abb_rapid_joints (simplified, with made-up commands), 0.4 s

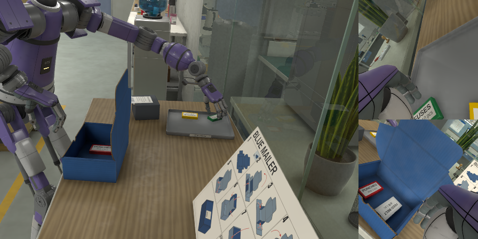R joints 54 107 -47 127 106 -33 -21, 369 -328 194, 0 0 -100, 79 62 1, 35, tips 15 22 124, 21 72 126, 4 71 125, -13 72 122. L joints 84 50 -76 54 92 -30 -38, 645 394 31, 17 18 -97, -87 49 -6, 57, tips 15 -11 124, 21 -83 125, 4 -83 125, -12 -84 122. Torso joints 452. Base. Camera 1042 -941 636, -35 83 -42, 90 42 8
T_ROB_R: MoveAbsJ [54.2,106.8,-46.9,127.3,105.8,-33.3,-20.5], v10, fine, tool0;
T_ROB_R: g_MoveTo 34.9;
T_ROB_R: Set_thumb [15.2,21.6,124.1];
T_ROB_R: Set_index [20.9,71.6,125.5];
T_ROB_R: Set_middle [4.1,71.4,125.2];
T_ROB_R: Set_ring [-12.5,72.3,121.5];
T_ROB_L: MoveAbsJ [83.9,49.8,-76.2,54.2,92.2,-30.0,-38.3], v10, fine, tool0;
T_ROB_L: g_MoveTo 57.4;
T_ROB_L: Set_thumb [15.3,-10.6,124.4];
T_ROB_L: Set_index [20.9,-82.9,125.0];
T_ROB_L: Set_middle [4.4,-82.9,125.4];
T_ROB_L: Set_ring [-12.5,-83.5,121.5];
Set_torso [452.5];
Set_base [0.0,0.0,0.0];

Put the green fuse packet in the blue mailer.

T_ROB_R: MoveAbsJ [54.1,106.7,-46.9,127.3,105.7,-33.4,-20.4], v10, fine, tool0;
T_ROB_R: g_MoveTo 35.3;
T_ROB_R: Set_thumb [15.4,21.3,124.2];
T_ROB_R: Set_index [20.9,71.6,125.8];
T_ROB_R: Set_middle [4.1,70.8,124.8];
T_ROB_R: Set_ring [-12.6,72.8,121.6];
T_ROB_L: MoveAbsJ [82.5,48.4,-75.0,51.6,94.1,-29.6,-41.8], v30, fine, tool0;
T_ROB_L: g_MoveTo 56.8;
T_ROB_L: Set_thumb [15.3,-11.7,124.4];
T_ROB_L: Set_index [20.9,-81.5,125.0];
T_ROB_L: Set_middle [4.4,-81.4,125.4];
T_ROB_L: Set_ring [-12.5,-81.9,121.5];
Set_base [-0.1,-0.2,0.0];
